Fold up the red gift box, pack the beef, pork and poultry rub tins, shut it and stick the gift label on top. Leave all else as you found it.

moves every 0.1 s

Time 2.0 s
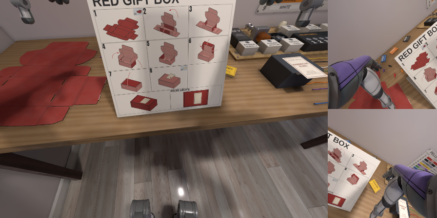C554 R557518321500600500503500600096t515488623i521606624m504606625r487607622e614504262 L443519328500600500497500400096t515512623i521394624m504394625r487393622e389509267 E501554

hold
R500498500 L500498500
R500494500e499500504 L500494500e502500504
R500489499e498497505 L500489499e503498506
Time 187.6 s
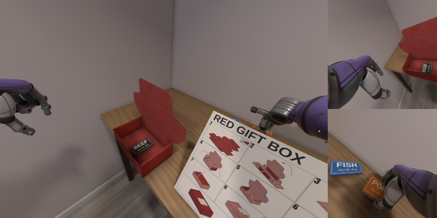C534 R619602357505600506564492576051t516512625i521578625m504578625r488578622e610531266 L425547308499599514508514401029t515484625i515422626m506457574r490460566e378514220 E506534

R487466494505487496500t498521496i500488498m500492498r500498500
R484475493506484495500t499518498i500490499m500493499e514489478
R482480493507483496500t499517498e513491479
R480481494507483497500t500522497i500488499
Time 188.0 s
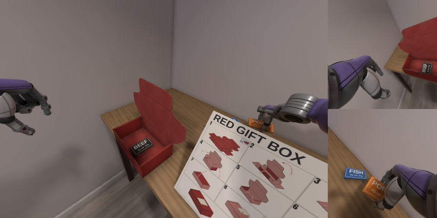C534 R613591355509598517544481587052t515511625i521578626m504578626r487578622e616526256 L425547308499599514508514401029t515484625i515422626m506457574r490460566e378514220 E506534

R479482494507483497500t500528495i500486498m501491498r500497499
R478482493507482497500t501531494i500484497
R476481493508481498500m500490498
R476481494508482499500
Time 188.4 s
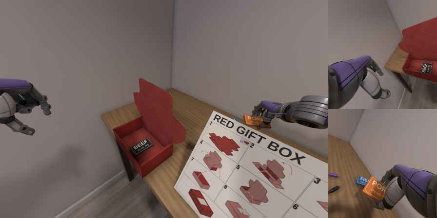C534 R603583353506595530519469593051t515511625i521578626m504578626r487578621e621526248 L425547308499599514508514401029t515484625i515422626m506457574r490460566e378514220 E506534

R475481494507482499500t501530494i499485497
R474481495507483500500
R472480495507482500500
R471480495507482500500t501529495m501491498e502494491
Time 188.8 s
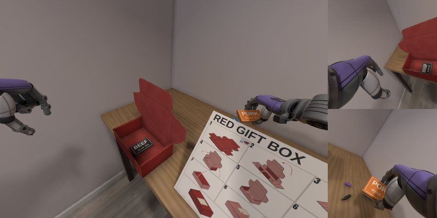C534 R591575351498591541494459591051t515512624i520578625m504578626r487578621e623526242 L425547308499599514508514401029t515484625i515422626m506457574r490460566e378514220 E506534

R469479495506482501500e501493494
R469478496506482502500e501497496
R467478496506481502500t501528495i500486498e500496498
R466477496506482502500e499497502
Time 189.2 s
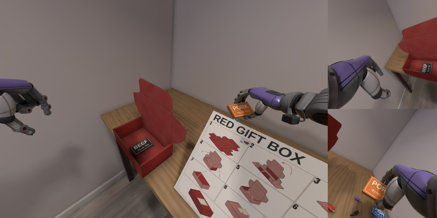C534 R577565349485587547472451582052t515511625i521578626m504578626r487578621e623524240 L425547308499599514508514401029t515484625i515422626m506457574r490460566e378514220 E506534

R462476497505481502500e498497505
R460476497504481502500e496498511
R456474498504481502500
R454474498504481503500t501527496
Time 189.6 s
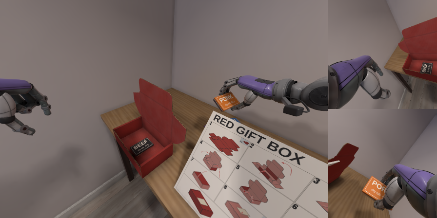C534 R559555348470584546453445569052t515511625i521578626m504578626r487578621e622524244 L425547308499599514508514401029t515484625i515422626m506457574r490460566e378514220 E506534

R454475498503482503500
R453475498503482502500
R453475498502483501500
R451476499501484501500t501529494e483496528
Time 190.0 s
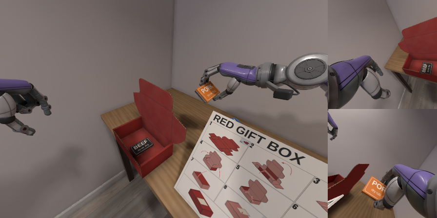C534 R538544347457581539438442553052t515511625i521578626m504578626r487578621e617525254 L425547308499599514508514401029t515484625i515422626m506457574r490460566e378514220 E506534

R451477499500486501500e480491530
R451478500500488500500e478491530
R450479500500489499500e475487529
R450480500499490498500
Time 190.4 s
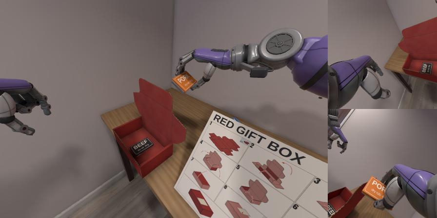C534 R517534347451582531429442541051t515512624i521578626m504578626r487578621e608521267 L425547308499599514508514401029t515484625i515422626m506457574r490460566e378514220 E506534

R448483500498491496500t501528495
R447486500498494495500
R446491499498497494500t501527495r501498500e461473522
R445496498496499492500t501526495e455467519
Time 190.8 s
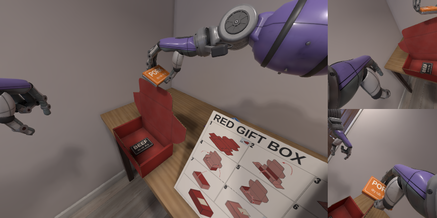C534 R494530346456587523422450537051t515512625i521578626m504578626r488579621e593512279 L425546307499599514508514401029t515484625i515422626m506457574r490460566e378514220 E506534

R448505498495503489500e453464513
R451516498494507487500i499486498e448461508
R462527497494510487500
R474536496493512487500
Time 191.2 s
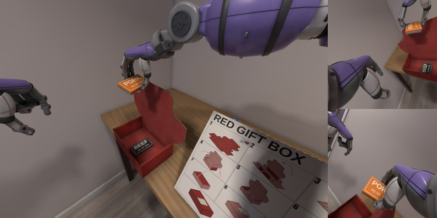C534 R477538345475595518418469549052t515512624i520578626m504578626r488579621e572497283 L425547308499599514508514401029t515484625i515422626m506457574r490460566e378514220 E506534

R485543497493514489500e466486501
R492550497494515490500e472498505
R497553496494513491500e481509509
R501553496495512493500e487519513
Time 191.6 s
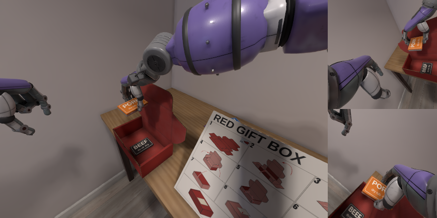C534 R474560343492599511427486567052t515512624i520578626m504578626r488579621e559495285 L425547308499599514508514401029t515484625i515422626m506457574r490460566e378514220 E506534

R503554497495510495500e494529516
R503555497496508496500e496534516
R503553498498506497500e499536514
R503555498499505498500e498538513
